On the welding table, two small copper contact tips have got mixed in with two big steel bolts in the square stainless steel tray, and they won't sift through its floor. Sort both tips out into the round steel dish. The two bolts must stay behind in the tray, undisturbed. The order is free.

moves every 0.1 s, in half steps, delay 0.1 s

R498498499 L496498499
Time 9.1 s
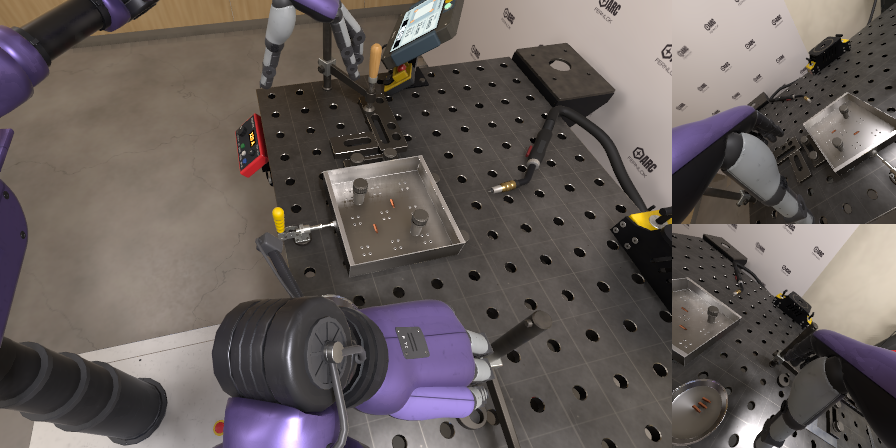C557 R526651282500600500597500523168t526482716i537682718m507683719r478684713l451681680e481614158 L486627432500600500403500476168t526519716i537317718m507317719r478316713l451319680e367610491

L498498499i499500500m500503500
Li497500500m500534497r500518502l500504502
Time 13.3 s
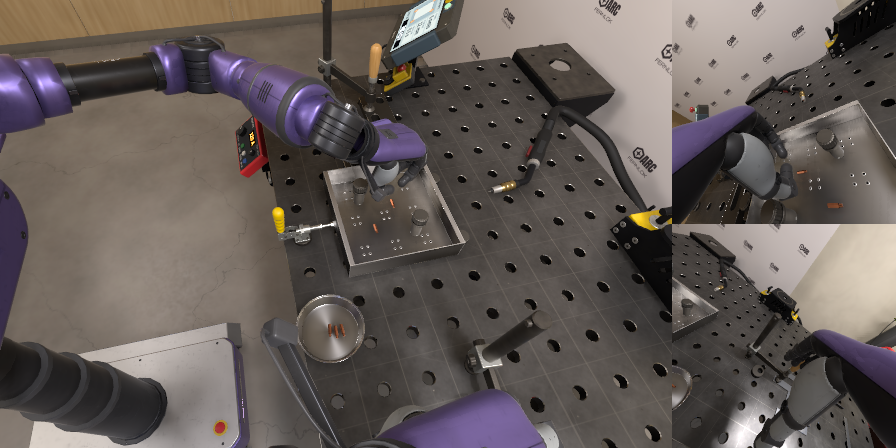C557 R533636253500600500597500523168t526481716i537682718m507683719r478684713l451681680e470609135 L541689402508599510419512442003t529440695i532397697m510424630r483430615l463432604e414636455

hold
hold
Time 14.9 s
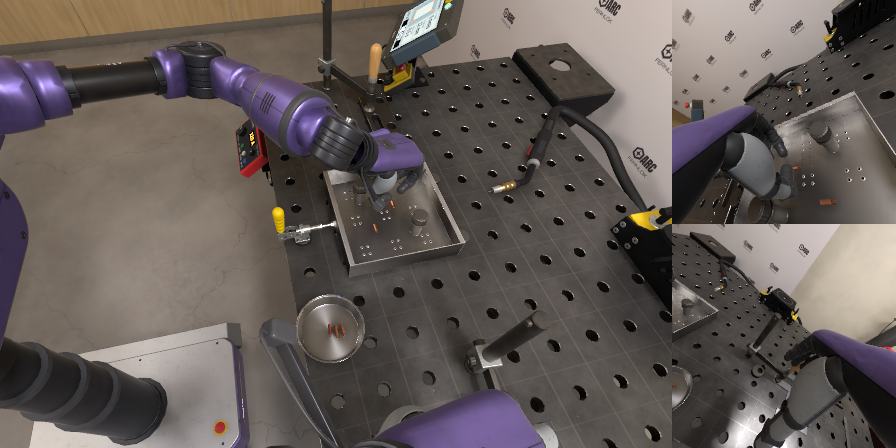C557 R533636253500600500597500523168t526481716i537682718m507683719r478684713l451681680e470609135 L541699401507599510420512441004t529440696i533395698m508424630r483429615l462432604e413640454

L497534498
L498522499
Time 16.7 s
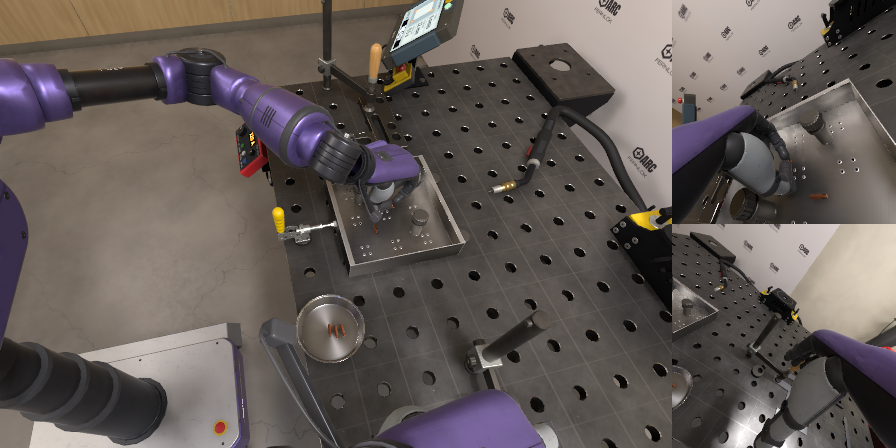C557 R532636253500600500597500523168t526481716i537682718m507683719r478684713l451681680e470609135 L541705401508599510420512441000t529432695i535406698m507424630r483429615l462432604e412644454

Lt500501500i499500500
Lt500499498i498502498m502500498r500500498l501500498
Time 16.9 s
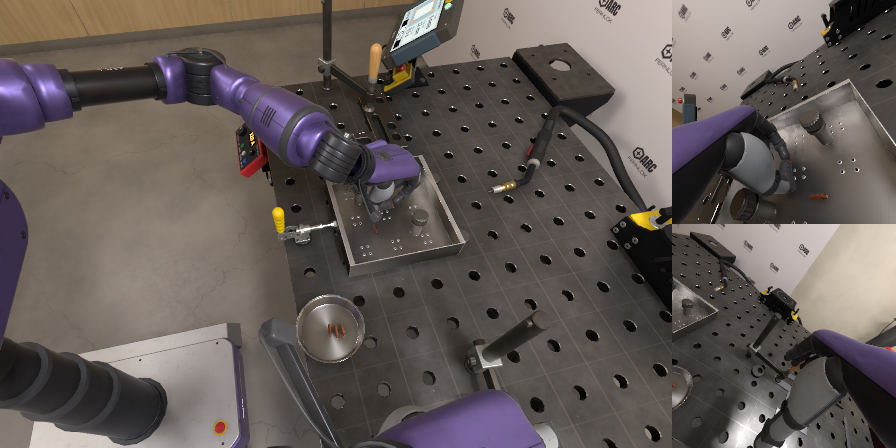C557 R532636253500600500597500523168t526481716i537682718m507683719r478684713l451681680e470609135 L541705401508599510420512441000t529431696i535406699m508424630r483429615l462432604e412644454

Lt500498498i499503497m501501494r500500495l501499495
Lt500497499r500500495
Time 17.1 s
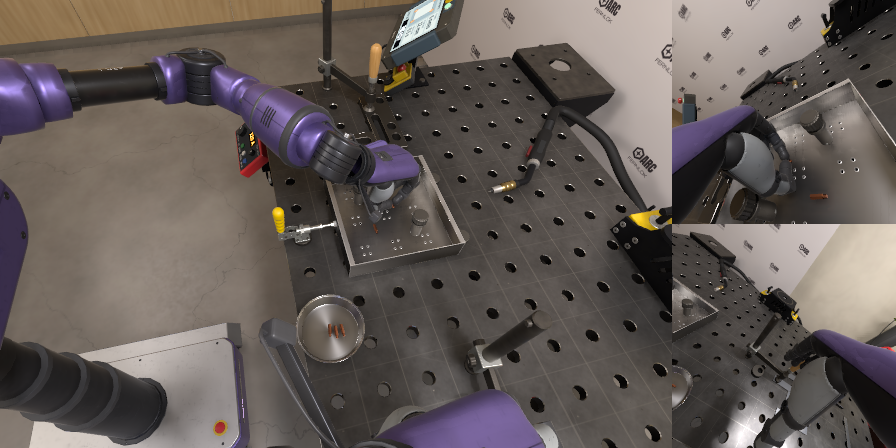C557 R532636253500600500597500523168t526481716i537682718m507683719r478684713l451681680e470609135 L541705401508599510420512441000t529432695i533407698m510424627r483430613l463431602e412644454

L498498499i500503499m501500494r500500495l501499496
Lm501500494r500499495l501499496
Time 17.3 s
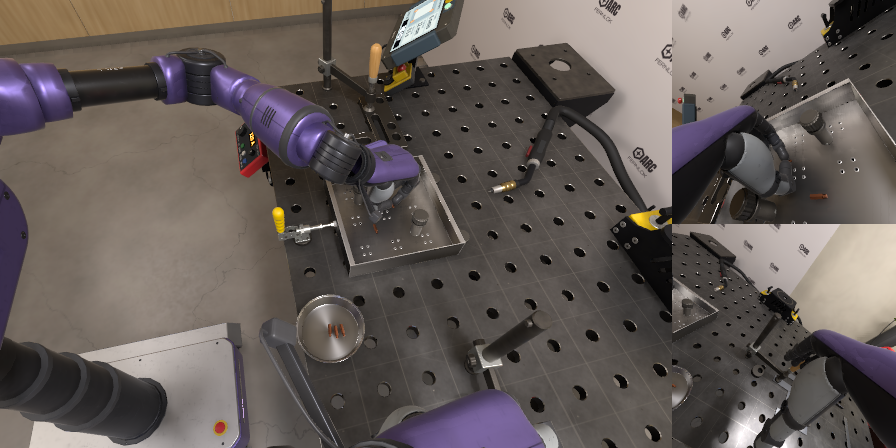C557 R532636253500600500597500523168t526481716i537682718m507683719r478684713l451681680e470609135 L541705401508599510420512441000t529432695i533406698m510425624r483430610l463431599e412644454

Lm501500494r500499495l501499496
Li499503499m501500495r500499495l500499496
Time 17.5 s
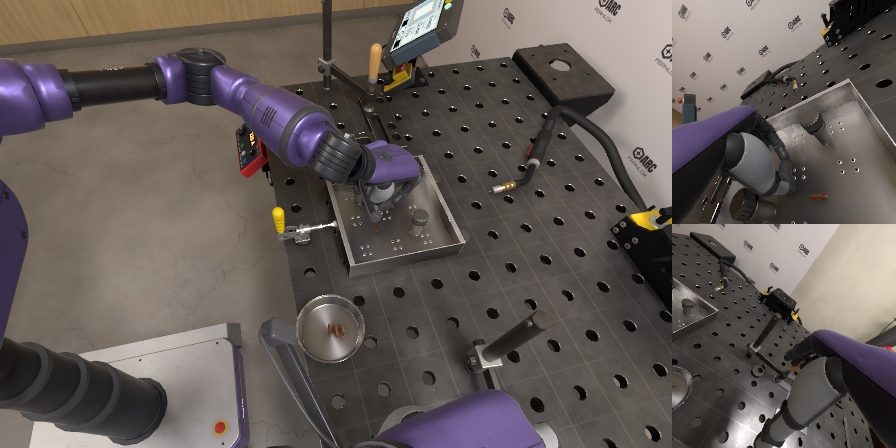C557 R532636253500600500597500523168t526481716i537682718m507683719r478684713l451681680e470609135 L541705401508599510420512441000t529432695i533407698m511425619r483429607l463430596e412644454

Lm501499495r500499495l500499496
L497494500
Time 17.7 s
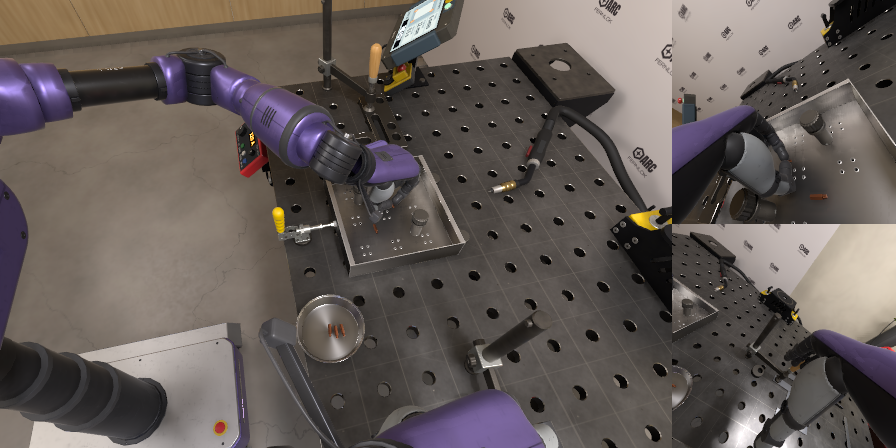C557 R532636253500600500597500523168t526481716i537682718m507683719r478684713l451681680e470609135 L541705401508599510420512441000t528432696i532407698m511424616r483429604l462429594e412644454

L497488500m500498497r499498497l500499497
L498476499
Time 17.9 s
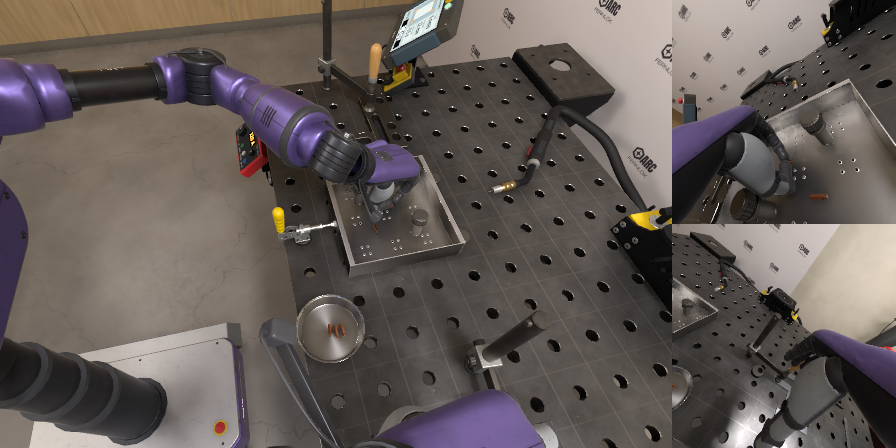C557 R532636253500600500597500523168t526481716i537682718m507683719r478684713l451681680e470609135 L541705401508599510420512441000t528432696i532407698m512423614r483428602l462428592e412644454

L498464499t501496498i501504498m500499498r499498498
L498450499e518476488
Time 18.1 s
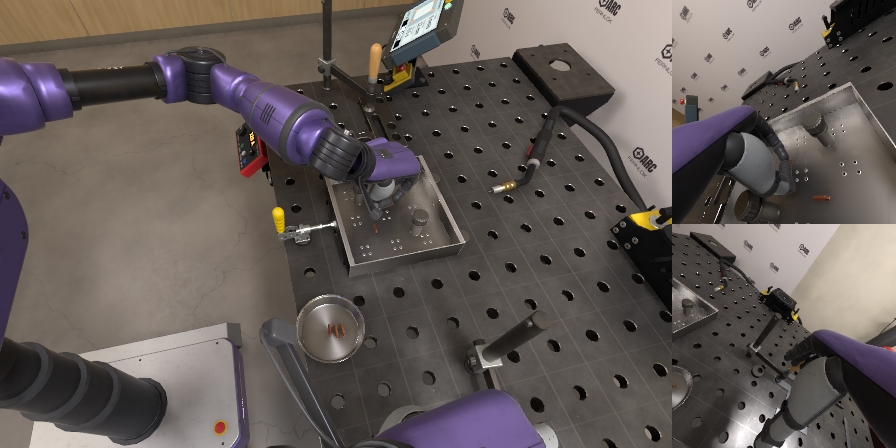C557 R532636253500600500597500523168t526481716i537682718m507683719r478684713l451681680e470609135 L541701401508599510420513441000t528432696i532407698m512422613r482427601l462428591e412642454

L498438499
L498422499
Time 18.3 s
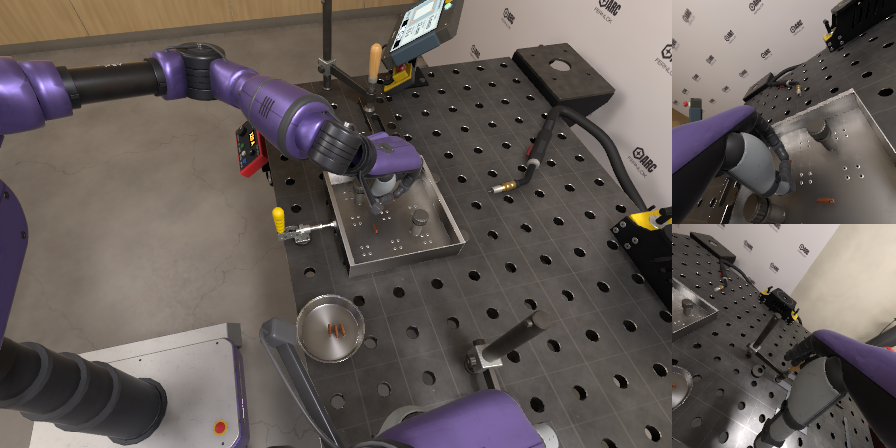C557 R533636253500600500597500523168t526481716i537682718m507683719r478684713l451681680e470608135 L541695402508599510420513441000t529432695i532407698m512422612r482427600l462428591e413639454

L495414494
L488410482499502504500e528460481
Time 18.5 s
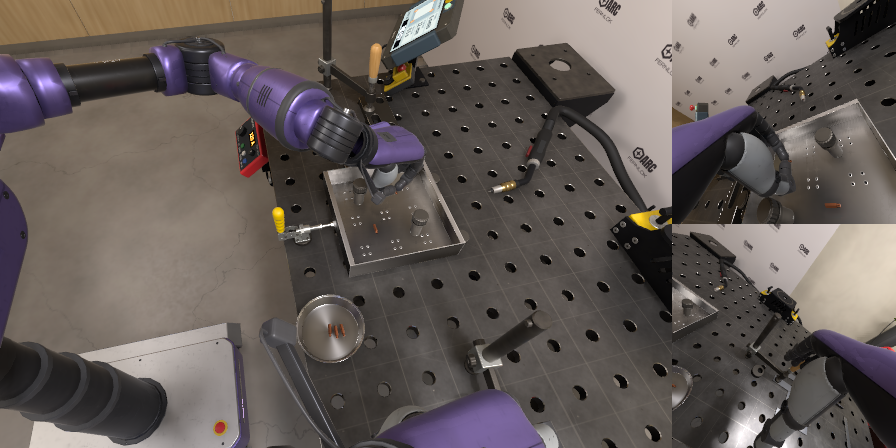C557 R532636253500600500597500523168t526481716i537682718m507683719r478684713l451681680e470609135 L541686401508599510420513441000t529432695i532407698m512422612r482427600l462428591e414635455

L477412459500502507500e534458473
L465430438500504510500e541466460
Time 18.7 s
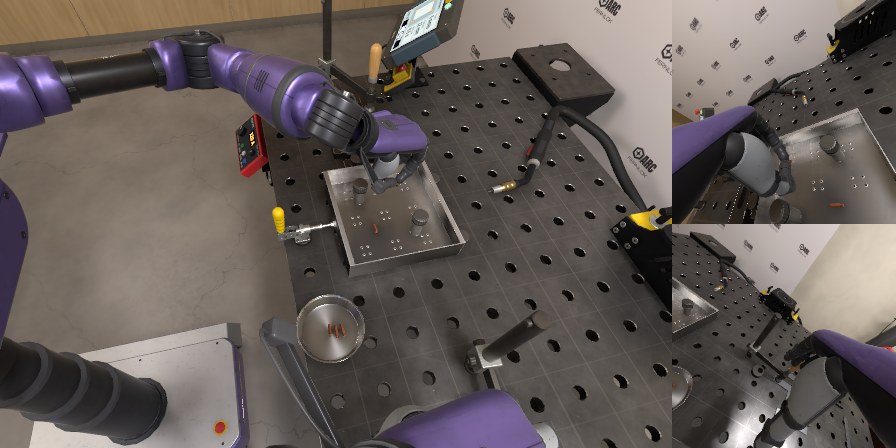C557 R532636253500600500597500523168t526481716i537682718m507683719r478684713l451681680e470609135 L538676397507599509419511442000t529432695i532407698m512422612r482426600l462428591e416630454

L453460418500506514500
L450486408500508517500
